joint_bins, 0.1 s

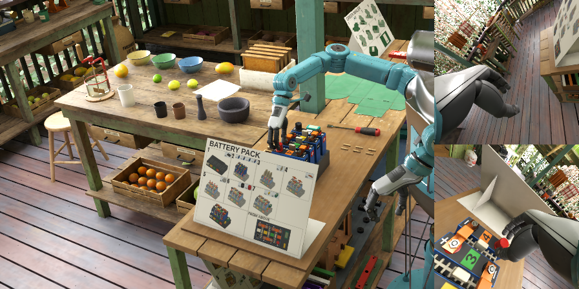R joints 113 48 -102 87 112 -52 -15, 580 -198 1052, -1 6 -100, 65 76 4, 33, tips 15 22 124, 21 71 125, 4 71 125. L joints 6 106 30 105 99 -77 24, 449 431 1195, 0 0 -100, -100 -1 0, 43, tips 15 -18 125, 21 -76 126, 5 -76 126. Torso joints 286. Base. Camera 882 1382 2036, -4 -86 -51, -98 12 -12

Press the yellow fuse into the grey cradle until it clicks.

131 127 128 127 130 126 128 88 128 128 128 128 128 128 128 128 128 128 128 128 128 128 128 128 114 128 128 128 128 128 128 128 128 128 129 128 128 128
